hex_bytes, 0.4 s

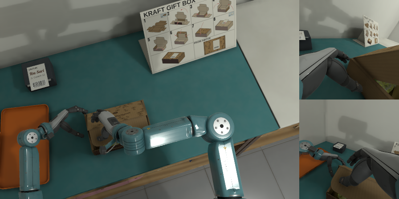R -188 1140 352, -50 87 -5, -29 -11 95, 52, tips 15 13 124, 21 80 125, 4 80 125. L -273 1284 421, 82 57 -6, -5 -4 -100, 89, tips 15 5 124, 22 -99 125, 4 -99 125. Base. Camera 1338, 0 93 38, 100 0 0

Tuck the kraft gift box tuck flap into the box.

8057D18527787FC7B375B800800800800800800800800800802835833800800800147800800800800800800800800800800800800
